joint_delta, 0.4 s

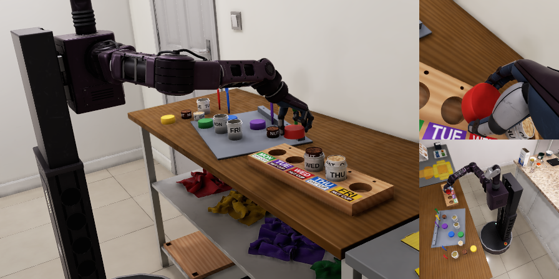R joints 98 85 -108 101 -114 49 -140, 476 -436 129, -1 0 -100, 97 -23 -1, 52, tips 13 5 105, 20 69 105, 5 70 105, -9 36 47, -18 35 43. Torso joints 697. Base. Camera -260 -1392 549, 42 84 -34, 88 -47 -9

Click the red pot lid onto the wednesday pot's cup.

R469479499337603433361485t501519499i499490499m500491498r500500500l500500500 T503
